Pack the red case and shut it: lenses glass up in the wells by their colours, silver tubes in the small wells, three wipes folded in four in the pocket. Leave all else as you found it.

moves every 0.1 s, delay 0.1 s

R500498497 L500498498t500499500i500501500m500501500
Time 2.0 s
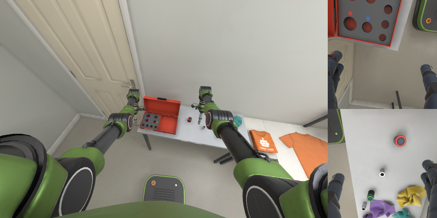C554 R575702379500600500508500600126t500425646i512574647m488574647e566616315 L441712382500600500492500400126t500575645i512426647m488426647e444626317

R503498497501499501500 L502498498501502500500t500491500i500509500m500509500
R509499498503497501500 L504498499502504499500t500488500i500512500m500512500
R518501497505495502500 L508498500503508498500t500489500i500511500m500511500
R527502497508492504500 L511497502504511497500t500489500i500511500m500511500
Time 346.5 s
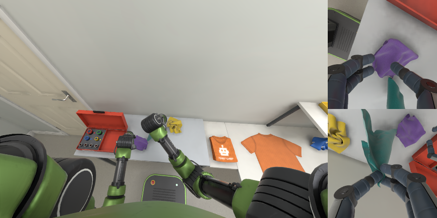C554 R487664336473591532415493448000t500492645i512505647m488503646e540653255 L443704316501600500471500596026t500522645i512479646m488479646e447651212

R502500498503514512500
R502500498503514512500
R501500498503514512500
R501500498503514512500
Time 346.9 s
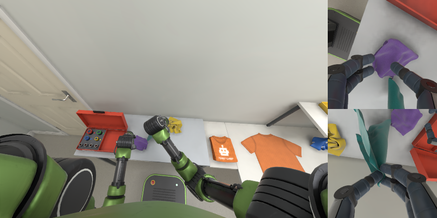C554 R487664336466585541409481463000t500492645i512505647m488503646e543654252 L444704316501600500471500596026t500522645i512479646m488479646e447651212

R501500498502514512500
R501500498501514513500
R501500498501514513500
R501500498500514513500
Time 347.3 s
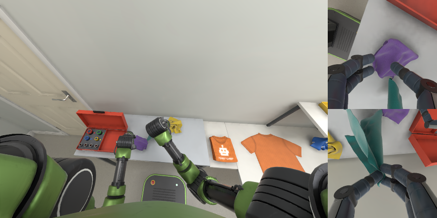C554 R487664336461578549408467478000t500492645i512505647m488502646e545655250 L444704316501600500471500596026t500522645i512479646m488479646e447651212

R501500498500514513500
R501499498500514513500
R501500498500513513500
R501500498500513513500
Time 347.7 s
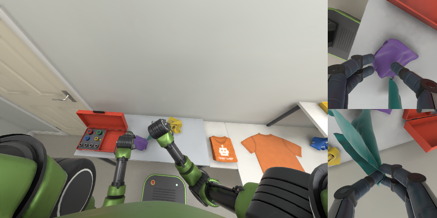C554 R487664336458571556412453494000t500492645i512505647m488502646e547656248 L443704316501600500471500596026t500522645i512479646m488479646e447651212

R500500498500513513500
R500500499500514513500
R501500499499514513500
R501500499498514512500
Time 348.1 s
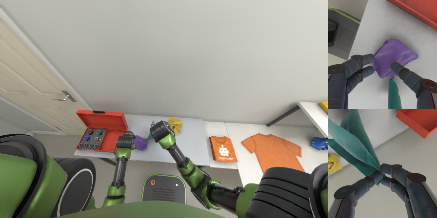C554 R487664336457565563421439509000t500492645i512505647m488502646e549656246 L443704316501600500471500596026t500522645i512479646m488479646e447651213

R501500498498514512500
R500500498498514512500
R500500498498514512500
R500499498497514513500
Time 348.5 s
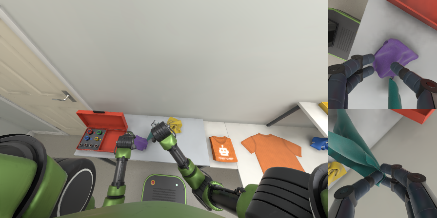C554 R487664336460560569434429523000t500492645i512505647m488502646e550656245 L444704316501600500471500596026t500522645i512479646m488479646e447651212

R500499498497514513500
R500500499497514512500
R500500499497515511500
R500500499497515510500
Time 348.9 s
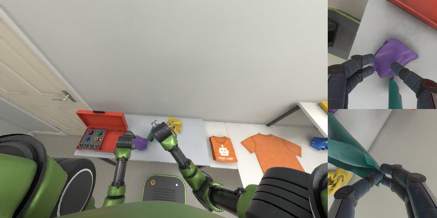C554 R487664336464557574451421537000t500492645i512505647m488502646e551656244 L444704316501600500471500596026t500522645i512479646m488479646e447651213

R500499498497516510500
R500499498497516510500
R500499499497516510500
R499500499497515509500
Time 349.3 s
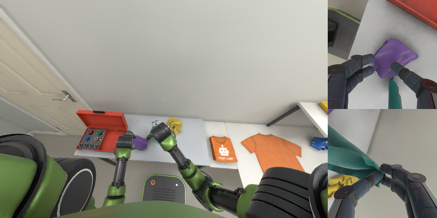C554 R487664336472556578470418548000t500492645i512505647m488502646e550656244 L444704316501600500471500596026t500522645i512479646m488479646e447651212

R499500499497514508500
R499499499497512507500
R500499499498509506500
R500499499499507504500
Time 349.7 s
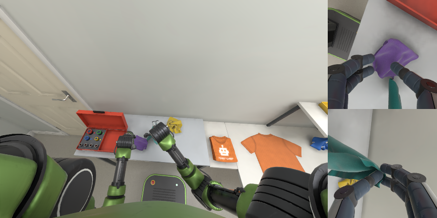C554 R487664336479556580484417554000t500492645i512505647m488502646e550656245 L443704316501600500471500596026t500522645i512479646m488479646e447651213

hold
hold
hold
hold
hold
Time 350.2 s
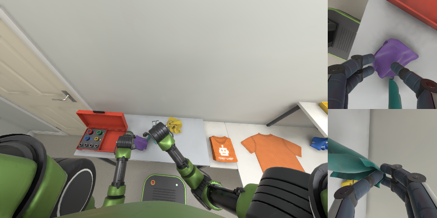C554 R487664336481556580488417555000t500492645i512505647m488502646e549656245 L444704316501600500471500596026t500522645i512479646m488479646e447651213

hold
hold
hold
hold
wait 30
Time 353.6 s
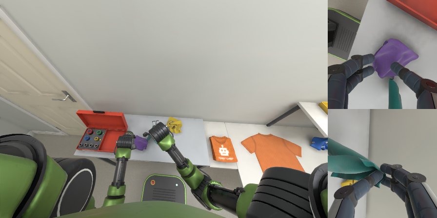C554 R487664336481556580488417555000t500492645i512505647m488502646e549656245 L444704316501600500471500596026t500522645i512479646m488479646e447651212

hold
hold
hold
hold
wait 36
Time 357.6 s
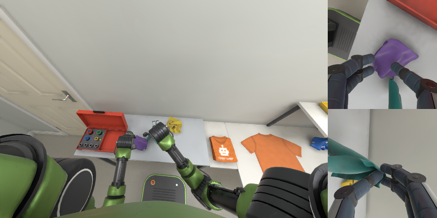C554 R487664336481556580488417555000t500492645i512505647m488502646e549656245 L444704316501600500471500596026t500522645i512479646m488479646e447651212

hold
hold
hold
hold
hold
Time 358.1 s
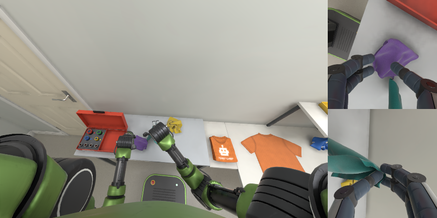C554 R487664336481556580488417555000t500492645i512505647m488502646e549656245 L444704316501600500471500596026t500522645i512479646m488479646e447651212

hold
hold
hold
hold
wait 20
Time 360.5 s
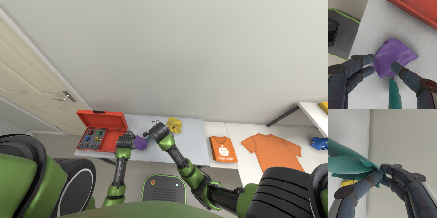C554 R487664336481556580488417555000t500492645i512505647m488502646e549656245 L444704316501600500471500596026t500522645i512479646m488479646e447651213

L503499498501498499500t500505500i500495500m500494500
L506499497503495498500t500514500i500486500m500486500
L511498495505492496500i500486500m500486500
L514498493507490495500t500509500
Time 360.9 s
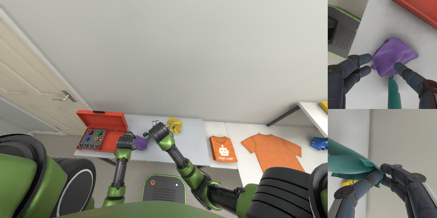C554 R487664336481556580488417555000t500492645i512505647m488502646e549656245 L445704315503600503466498594047t500533646i512469647m488469647e446650210

R501499498 L517498491508488494500
L519498490509486493500
L520497491509485493500
L521497491509485493500
